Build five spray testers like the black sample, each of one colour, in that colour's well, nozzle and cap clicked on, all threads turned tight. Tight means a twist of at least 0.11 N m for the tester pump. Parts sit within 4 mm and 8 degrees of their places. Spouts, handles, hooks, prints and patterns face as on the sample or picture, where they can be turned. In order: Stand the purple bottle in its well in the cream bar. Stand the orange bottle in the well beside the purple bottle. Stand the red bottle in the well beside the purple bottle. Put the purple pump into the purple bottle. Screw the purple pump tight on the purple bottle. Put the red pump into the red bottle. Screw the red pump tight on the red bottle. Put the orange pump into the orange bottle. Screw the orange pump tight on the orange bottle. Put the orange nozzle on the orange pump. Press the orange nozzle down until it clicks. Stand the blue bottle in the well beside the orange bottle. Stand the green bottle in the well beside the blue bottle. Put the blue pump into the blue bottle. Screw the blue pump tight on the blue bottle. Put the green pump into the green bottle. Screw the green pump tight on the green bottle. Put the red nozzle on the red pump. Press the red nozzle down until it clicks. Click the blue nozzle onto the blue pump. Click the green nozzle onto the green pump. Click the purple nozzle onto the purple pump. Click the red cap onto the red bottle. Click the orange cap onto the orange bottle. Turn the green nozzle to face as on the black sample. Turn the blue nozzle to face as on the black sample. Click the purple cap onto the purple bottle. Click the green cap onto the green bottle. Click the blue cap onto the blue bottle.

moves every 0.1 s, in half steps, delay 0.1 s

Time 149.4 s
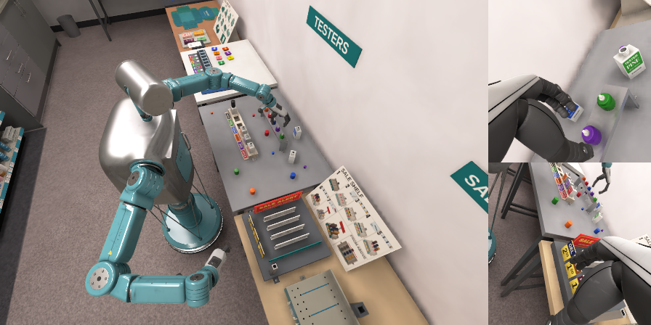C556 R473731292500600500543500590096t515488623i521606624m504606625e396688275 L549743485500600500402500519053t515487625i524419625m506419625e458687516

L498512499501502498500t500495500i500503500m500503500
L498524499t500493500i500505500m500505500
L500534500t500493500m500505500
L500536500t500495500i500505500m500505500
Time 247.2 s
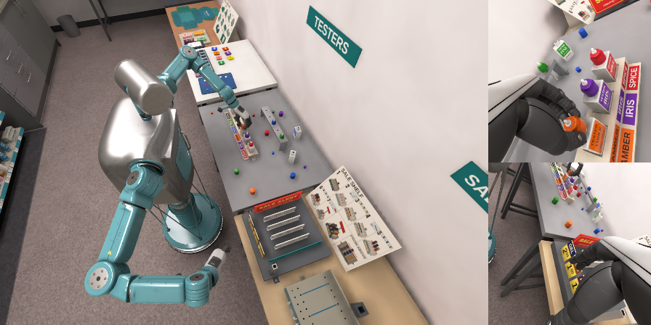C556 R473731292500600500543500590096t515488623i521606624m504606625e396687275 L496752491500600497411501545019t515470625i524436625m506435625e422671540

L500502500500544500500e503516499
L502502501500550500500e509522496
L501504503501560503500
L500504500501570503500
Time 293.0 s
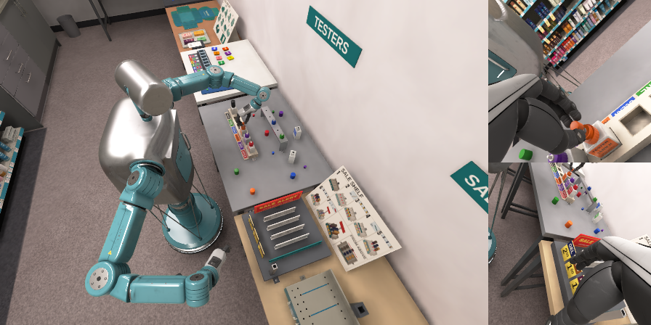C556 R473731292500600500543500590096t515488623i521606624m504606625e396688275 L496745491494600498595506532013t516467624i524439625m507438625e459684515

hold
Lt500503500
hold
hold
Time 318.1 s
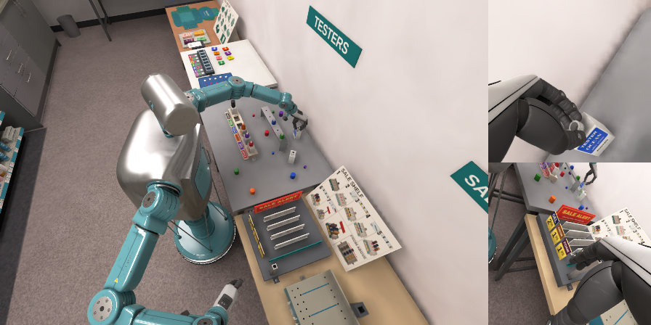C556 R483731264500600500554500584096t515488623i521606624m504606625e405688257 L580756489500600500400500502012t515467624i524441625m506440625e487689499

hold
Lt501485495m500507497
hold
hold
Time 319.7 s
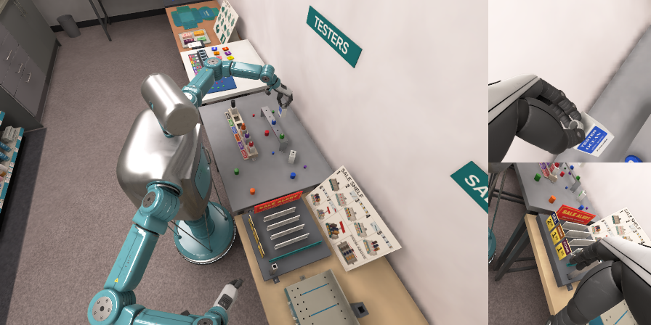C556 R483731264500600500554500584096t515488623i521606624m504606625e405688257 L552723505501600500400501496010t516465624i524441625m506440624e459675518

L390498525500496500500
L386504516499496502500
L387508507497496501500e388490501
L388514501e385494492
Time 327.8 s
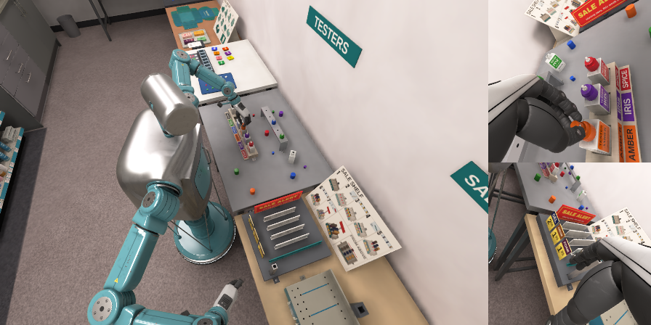C556 R483731264500600500554500584096t515488623i521606624m504606625e405688257 L496747491500600500419500558006t517463623i524442625m506443624e417665520

L500502500
hold
hold
Lt498489496i499506498m500504498
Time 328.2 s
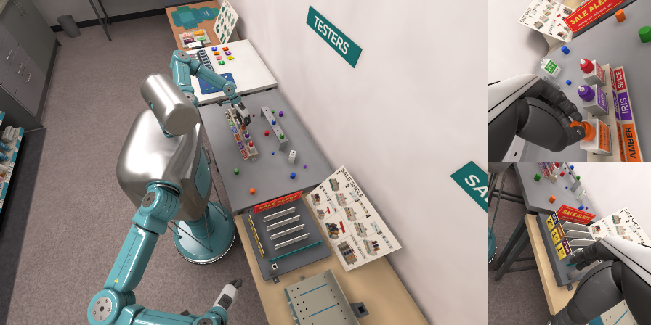C556 R483731264500600500554500584096t515488623i521606624m504606625e405688257 L496747491500600500423500563005t517463624i524443625m506443624e417666520

Lt499496499i500502500m500501500
Lt500501500i500499500m500499500
L501500498t500501500i500499500m500498500
Lt500502500i500498500m500498500
Lt500502500i500498500m500497500
Lt499506500i500494500m500493500
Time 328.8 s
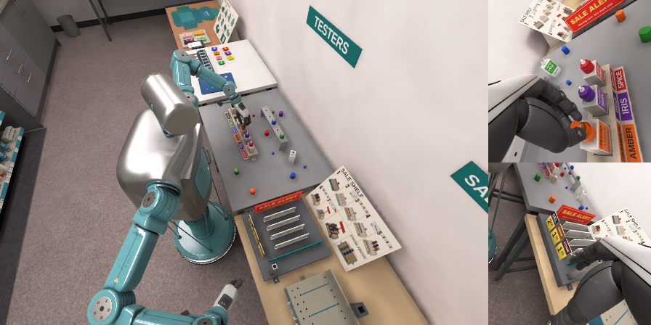C556 R483731264500600500554500584096t515488623i521606624m504606625e405688257 L496747491500600500422500563010t518465624i524440626m506441624e417666520

Lt498514500i500489500m500488501
Lt498517500i500485500m500484501
hold
Lt499506500m501493500
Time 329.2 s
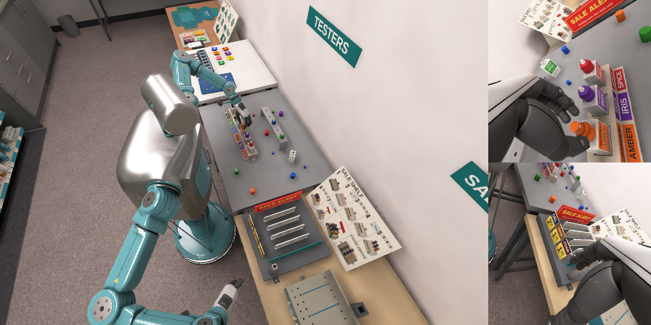C556 R483731264500600500554500584096t515488623i521606624m504606625e405688257 L496748491500600500422500563037t516479624i524428626m506427625e418666520

hold
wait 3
L502500501
L503498499
L503496499
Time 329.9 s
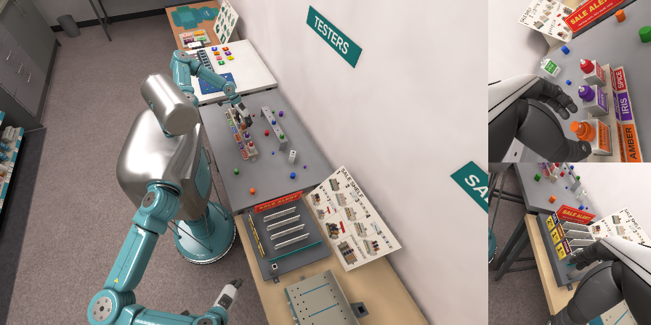C556 R483731264500600500554500584096t515488623i521606624m504606625e405688257 L496748491500600500422500563045t515483624i524424626m507423625e418666520

L501492498
L500482500
L502470497
L525462483e508506503
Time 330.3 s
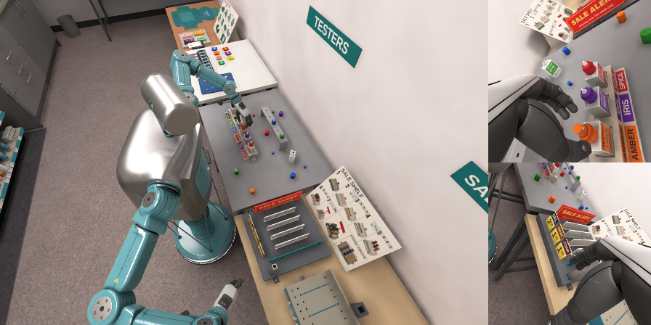C556 R483731264500600500554500584096t515488623i521606624m504606625e405688257 L496745491500600500422500563045t515483624i524424626m507423625e417665520

L551462464500502500500
L573472451
L583486443
L587494441
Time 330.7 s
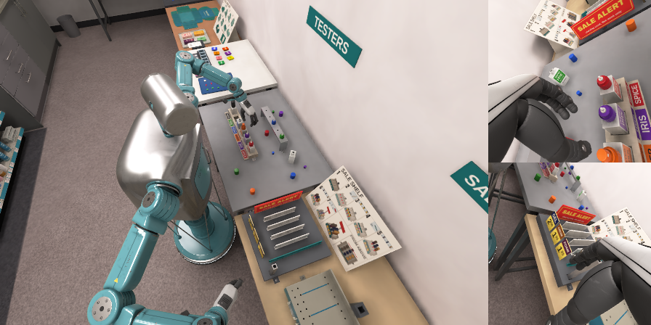C556 R483731264500600500554500584096t515488623i521606624m504606625e405688257 L506738484500600500423500564045t515483624i524424626m507423625e424668522

L587496441501502498500
L588498439
L588498439
L587500441
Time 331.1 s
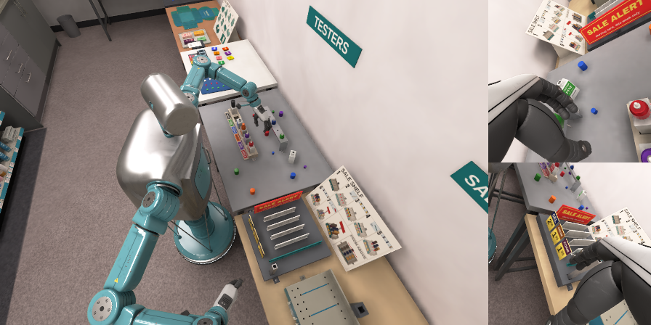C556 R483731264500600500554500584096t515488623i521606624m504606625e405688257 L525737471500600500424500565045t515483624i524424626m507423625e446675522

L587500441498502499500
L585502440e593518461
L587502441
L587506441501502498500
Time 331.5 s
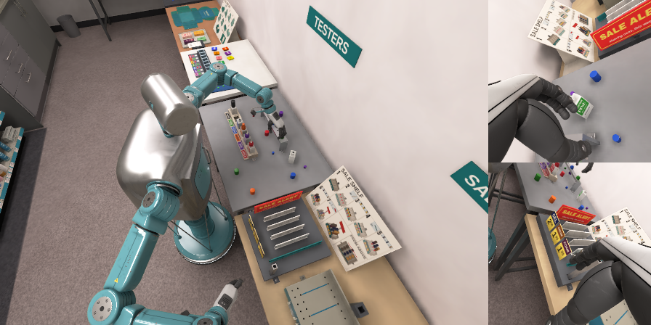C556 R483731264500600500554500584096t515488623i521606624m504606625e405688257 L543737459499600499424500565045t515483624i524424626m507423625e467680515

L583512443
L574522450
L562530458
L539534475
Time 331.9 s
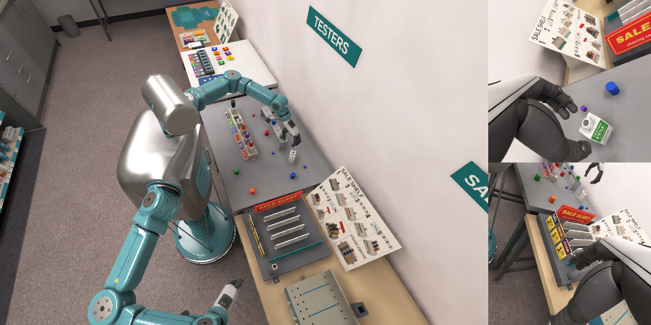C556 R483731264500600500554500584096t515488623i521606624m504606625e405688257 L561740447499600500425500566045t515483624i524424626m507423625e484684503

L519532488
L507520497
L501508498
hold
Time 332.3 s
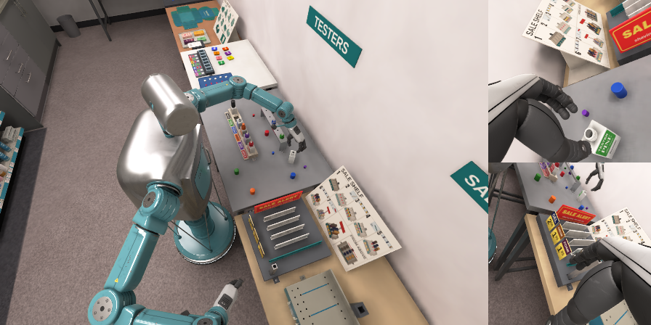C556 R483731264500600500554500584096t515488623i521606624m504606625e405688257 L566746443500600500425500566045t515483624i524424626m507423625e489688497

hold
L500510500t500497500i500504500m500503500
L499522502500502500500t500495500i500506500m500505500
L500532500i500506500
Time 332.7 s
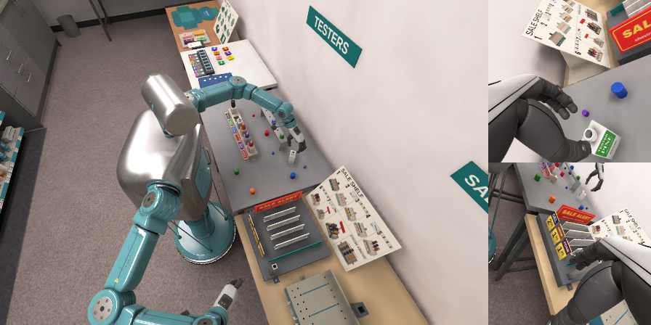C556 R483731264500600500554500584096t515488623i521606624m504606625e405688257 L566747443500600500425500566044t515482624i524424626m507423625e489688497

L500534500t500496500i500506500m500505500
L500532500t500497500i500506500m500505500
L502526501t500497500i500506500m500505500
L500516500t500497500i500506500m500505500
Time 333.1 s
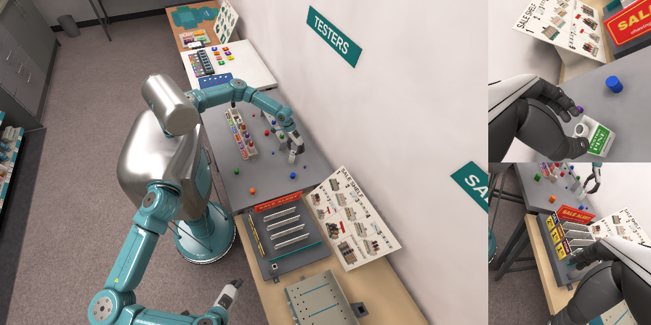C556 R483731264500600500554500584096t515488623i521606624m504606625e405688257 L566753443500600500425500567031t515477624i524432626m507430625e489691496

L500508500t500496500i500506500m500505500
L500504500t500496500i500506500m500505500
Lt500496500i500507500m500505500
Lt500496500i499507499m500505500
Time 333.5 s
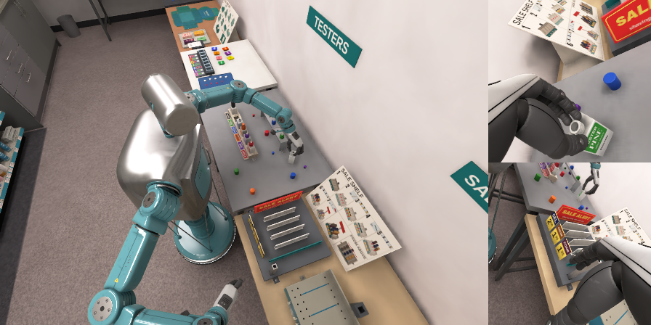C556 R483731264500600500554500584096t515488623i521606624m504606625e405688257 L567756443500600500425500567021t516473624i524439626m507436625e489692495

Lt500496500i499507499m500505500
Lt499496500i500506500m500505500
Lt500501500i500501500m500505500
Lt500498500i499502499m500501500
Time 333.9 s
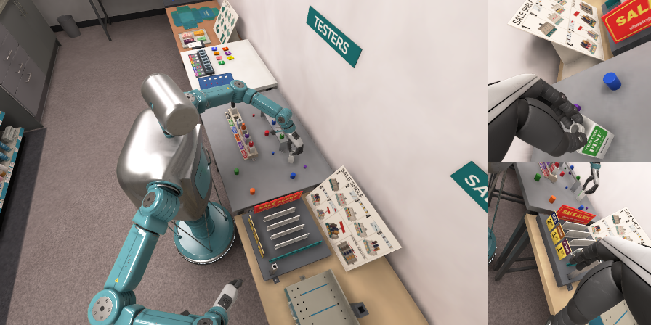C556 R483731264500600500554500584096t515488623i521606624m504606625e405688257 L567756443500600500425500567013t515471625i524445626m507441626e489692495

Lt501490498i498504498m499503498
Lt502483495i498507497m499504497
Lt502480493i498509496m499507496
L500490500500498500500t502482494
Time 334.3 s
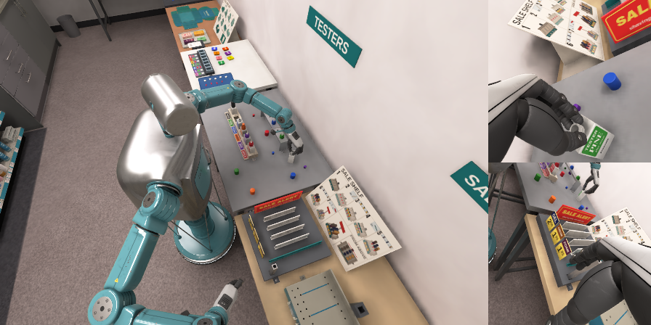C556 R483731264500600500554500584096t515488623i521606624m504606625e405688257 L567756443500600500425500567010t515470625i524446626m506442625e489692495

L500470500500496500500i498510496m500509496e500476507
L498446503500492500500t501484495e495468516
L492424509500490500500e488464523
L478416519500488500500e476462535
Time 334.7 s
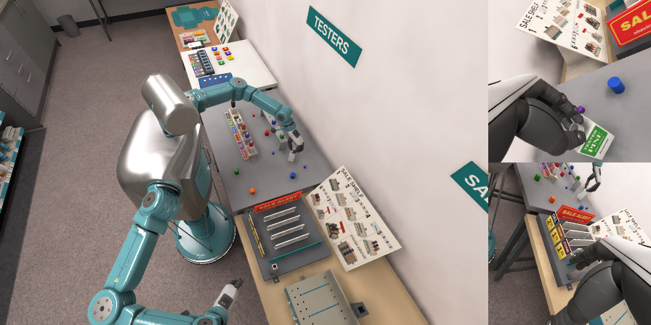C556 R483731264500600500554500584096t515488623i521606624m504606625e405688257 L566750443500600500423500564009t515468624i524447625m506442625e489689497

L467412534500486500500
L450424549500486500500
L438440561500486500500
L431462568500486500500
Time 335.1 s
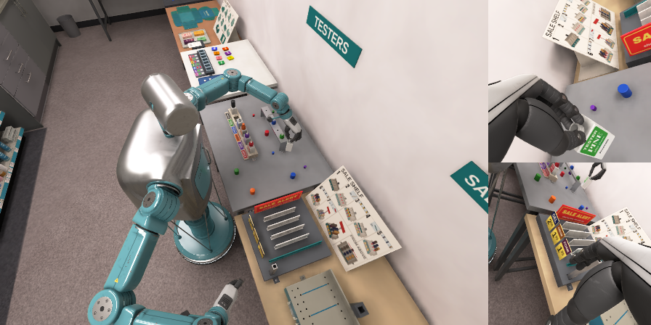C556 R483731264500600500554500584096t515488623i521606624m504606625e405688257 L559733450501600500417500556009t515468624i524447625m506442625e481681506

L428476573499486502500
L424488575499486502500
L423494574499486502500
L424498575500486500500
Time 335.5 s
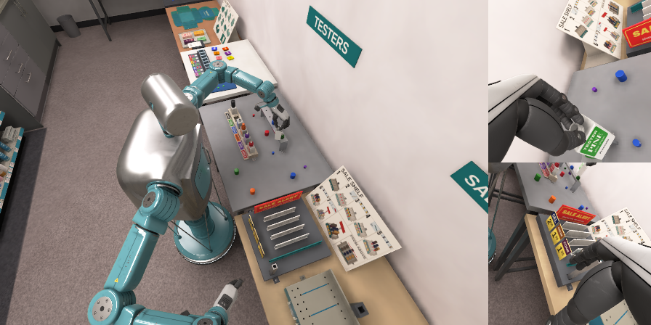C556 R483731264500600500554500584096t515488623i521606624m504606625e405688257 L544727465501600500412501547009t515468624i524447625m506442625e462677517

L424500575500486500500
L424500575501488503500
L424500575501488503500
L424500575500486500500
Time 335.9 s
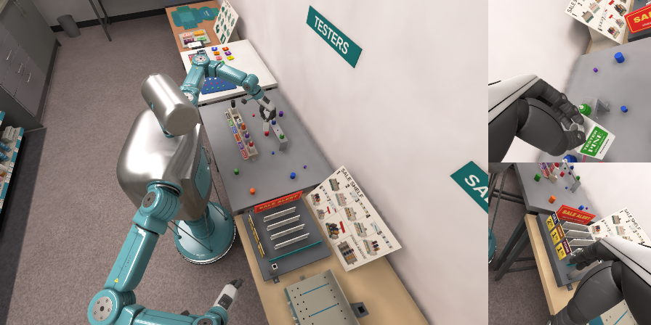C556 R483731264500600500554500584096t515488623i521606624m504606625e405688257 L528726481501600500407501538009t515468624i524447625m506442625e440672522

L424500575500486500500e401482492
L424502575499486502500e405488485
L424502575499486502500e411488480
L424508575502486501500
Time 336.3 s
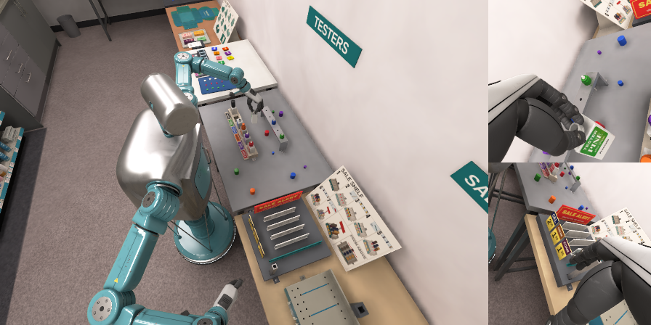C556 R483731264500600500554500584096t515488623i521606624m504606625e405688257 L511726497501600499404501528009t515468624i524447625m506442625e419668521

L425512574502486501500t502485495i497508497
L427524572500486500500t502488497i498507498m500507497
L432536571500486500500
L444550559501486503500
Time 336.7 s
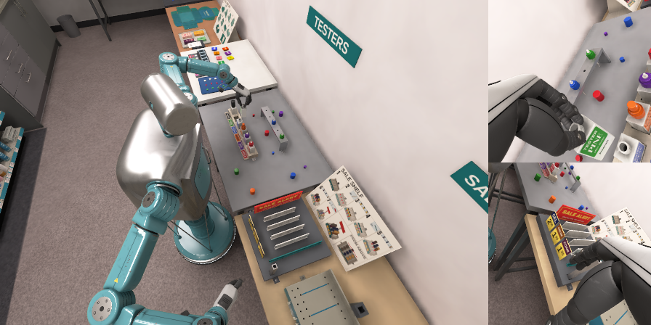C556 R483731264500600500554500584096t515488623i521606624m504606625e405688257 L495729513501600500402501518009t515469624i524447626m507442625e402665515

L460562541501488503500e482514491
L476560523500490500500t502486496
L488548511500492500500t502484495i497508497m499507497
L496530502t502482494i497509496m499508496
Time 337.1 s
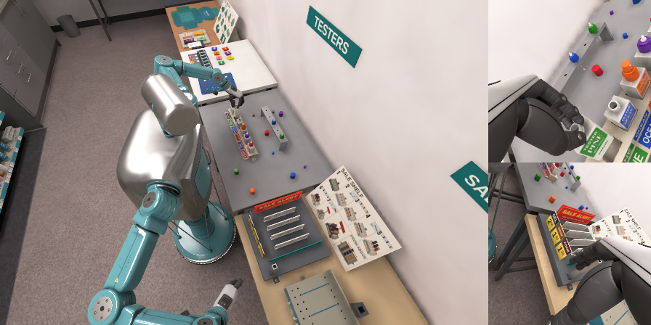C556 R483731264500600500554500584096t515488623i521606624m504606625e405688257 L486741522500600500400500509010t515469624i525447626m507443625e397668513

L500514500t502487496i498507497m499506497
hold
hold
L502502501498494499500
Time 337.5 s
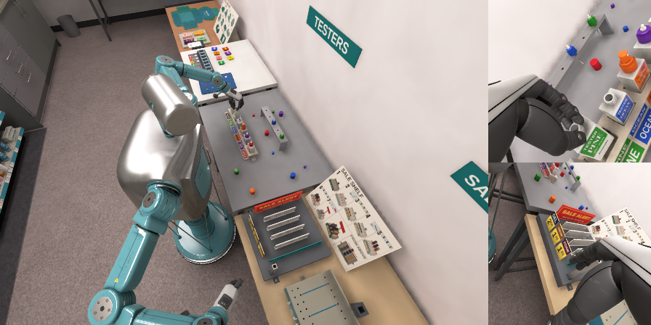C556 R483731264500600500554500584096t515488623i521606624m504606625e405688257 L485746523500600500400500507009t515469624i524447626m506443625e398668513

L501506503495488497500
L499514502
L500522500
L503526499
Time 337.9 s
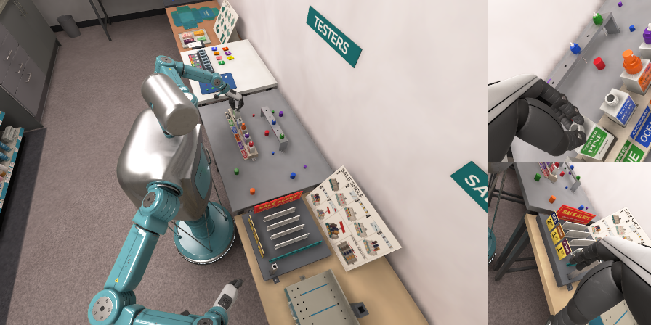C556 R483731264500600500554500584096t515488623i521606624m504606625e405688257 L486747523502600498400502502009t515469624i524447626m506443625e398668513

L502524501
L499520502
L500516500
L501512498
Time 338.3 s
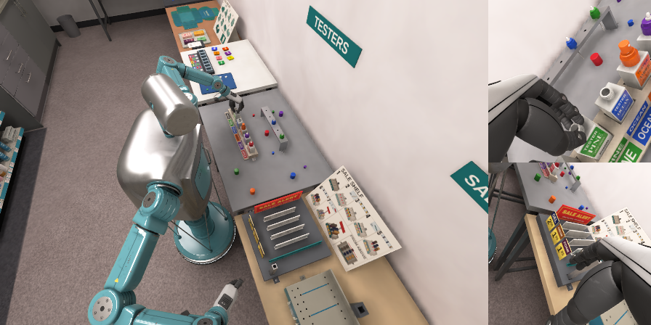C556 R483731264500600500554500584096t515488623i521606624m504606625e405688257 L486752523502600498400502502009t515469624i524447626m506443625e400669514

L500508500
hold
L500502500
hold
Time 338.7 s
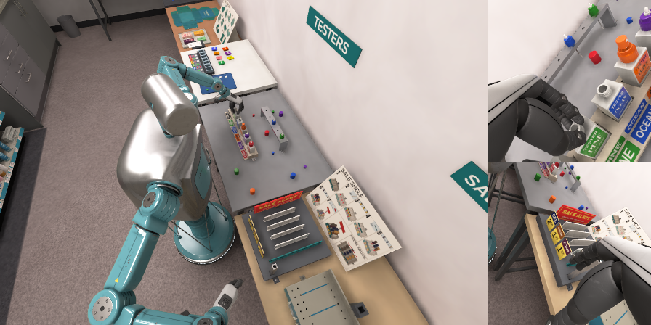C556 R483731264500600500554500584096t515488623i521606624m504606625e405688257 L486754523502600498400502502009t515469624i524448626m506443625e401670515

hold
Lt501490497i498505498m500504498
L500500500t500497499i499502499m500501499
L500496500t500501500i500499500m500499500
L500492500t500501500i500499500m500499500
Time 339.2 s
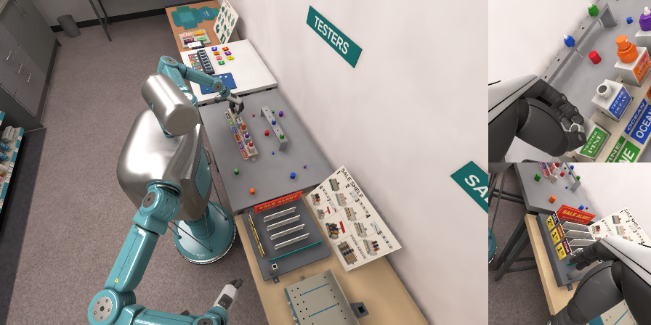C556 R483731264500600500554500584096t515488623i521606624m504606625e405688257 L486754523502600498400502502011t515470624i524447626m507442625e401670515

L500482500500496500500t500501500i500498500m500498500
L507468497500494500500t501502500i500498500m500498500
L528458489500492500500t501505500i500492500m500494500e503486502
L553454479500488500500t500510500i500483500m500489500e526490511
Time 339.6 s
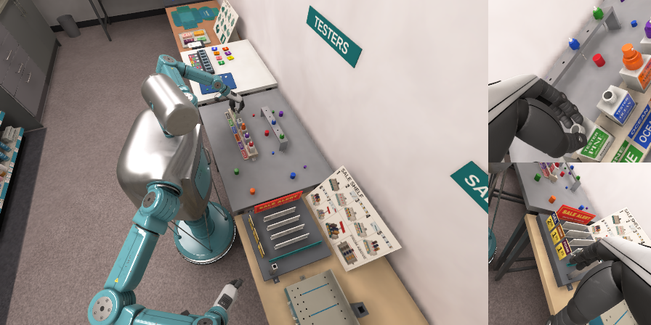C556 R483731264500600500554500584096t515488623i521606624m504606625e405688257 L487749523502600498400502499015t515472624i524444626m507440625e400668514

L574464469502486501500t500514500i500480500m500484500e544502520
L586476464502486501500t500514500i500481500m500484500
L594484462500486500500t500509500
L594490462500484500500t500503500i499494500
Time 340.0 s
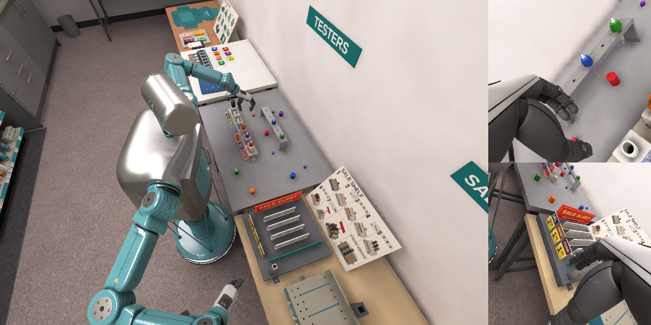C556 R483731264500600500554500584096t515488623i521606624m504606625e405688257 L503742516501600499401501490049t515487625i524423626m507422625e409668518

L594494462500484500500
L594496462502484501500t500499500
L594498462502484501500
L593500461501486498500
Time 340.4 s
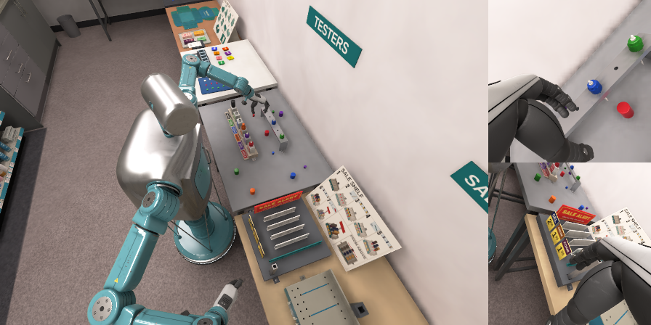C556 R483731264500600500554500584096t515488623i521606624m504606625e405688257 L523741508500600499402500478054t515488624i524419626m507419625e429672522

L585502466501488498500
L573504470502488501500
L553508479500490500500
L533512485
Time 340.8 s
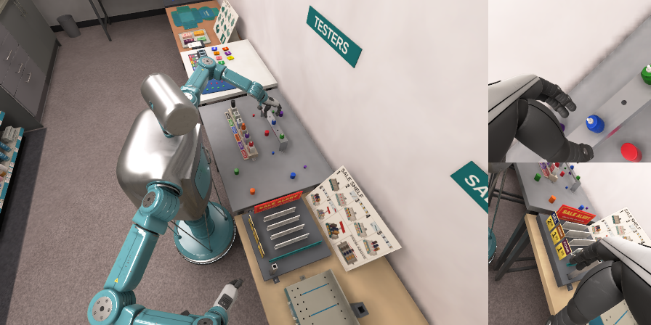C556 R483731264500600500554500584096t515488623i521606624m504606625e405688257 L541742501500600500405500469054t515488624i523419626m507419625e449675521

L516508493501498498500
hold
hold
hold
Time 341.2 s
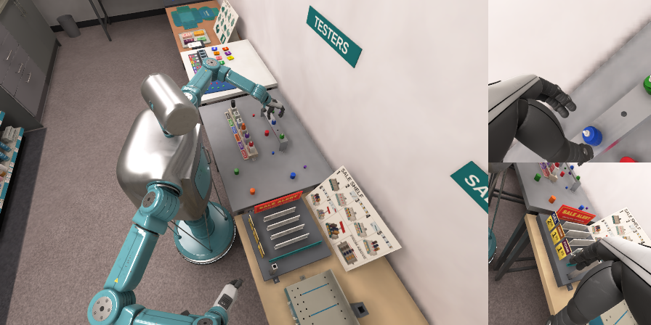C556 R483731264500600500554500584096t515488623i521606624m504606625e405688257 L544743500501600500405501468054t515488624i523419626m507419625e455676520

hold
hold
L497500501
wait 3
L500514500499500502500t500495500i500505500m500505500
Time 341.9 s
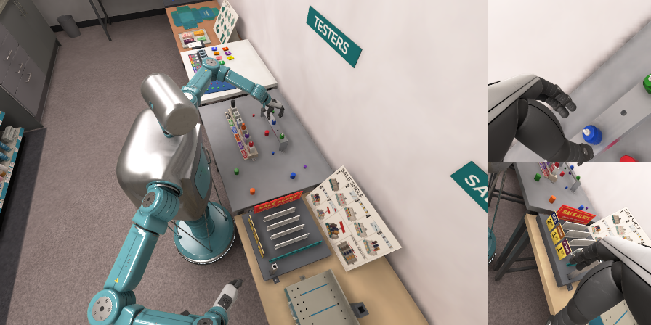C556 R483731264500600500554500584096t515488623i521606624m504606625e405688257 L543743500501600500405501468054t515488624i523419626m507419625e454676520

L501526498
L501534498t500495500i500505500m500505500
L500536500t500496500i500506500m500505500
L498532499t500496500i500506500m500505500
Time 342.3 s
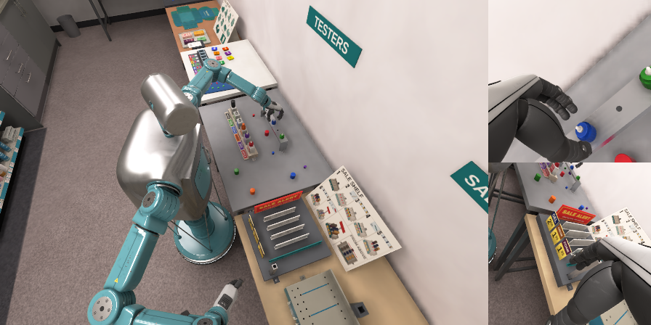C556 R483731264500600500554500584096t515488623i521606624m504606625e405688257 L543748500500600500405500468044t515483625i523424626m507425625e455677519

L498526499t500496500i500506500m500505500
L500518500t500496500i500507500m500505500
L500512500t500495500i500507500m500505500
Lt500495500i500507500m500505500
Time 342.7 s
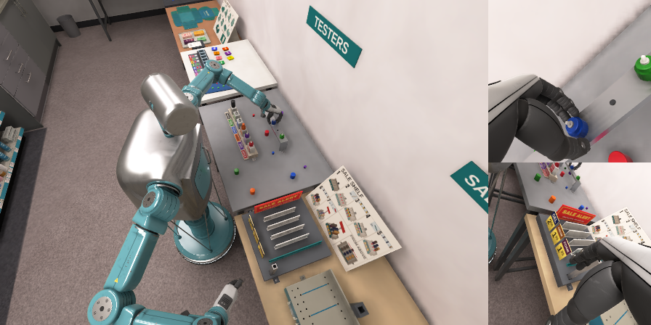C556 R483731264500600500554500584096t515488623i521606624m504606625e405688257 L543753500500600500405500468032t515478625i523432626m507431625e457679519

Lt500495500i500507499m500505500
Lt500495500i500507499m500505500
L500500500t500495500i500501500m500505500
Lt500497499i500502499m500501499
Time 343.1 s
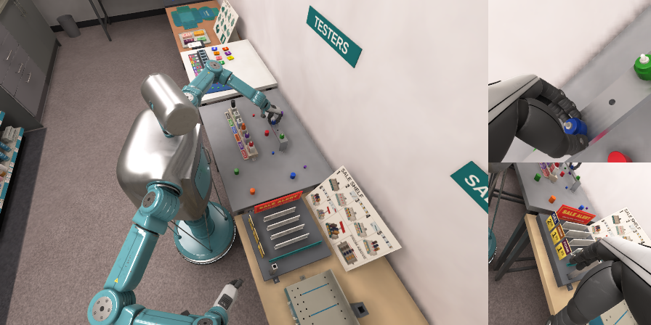C556 R483731264500600500554500584096t515488623i521606624m504606625e405688257 L543754500500600500405500468022t515474625i524438626m507436625e457679519

Lt501490497i499505498m500503498
Lt501488496i499508497m499505497
Li499507498
Lt501489497i499508498
